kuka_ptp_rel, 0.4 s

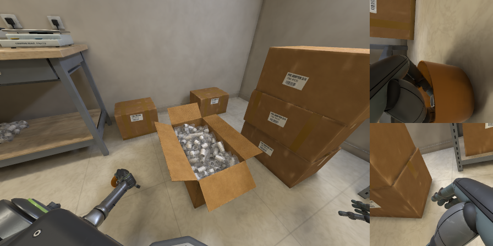R joints 0 53 94 53 -38 72, 626 -567 324, 51 59 -63, 67 -73 -15, 114, tips 18 -13 147, 25 124 148, 5 125 149, -15 125 145, -33 123 122. L joints 0 26 69 -32 -58 33, 426 699 47, -35 61 -71, -87 -50 0, 10, tips 18 -37 148, 18 -75 149, 8 -54 74, -12 -51 67, -26 -49 61. Torso joints 208. Camera 134 32 955, 76 31 -57, 37 -93 0

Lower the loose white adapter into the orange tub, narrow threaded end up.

L: PTP_REL {A1 0.24, A2 -0.16, A3 -0.87, A4 -0.38, A5 0.52, A6 0.42}
L: GRIP(0.0)
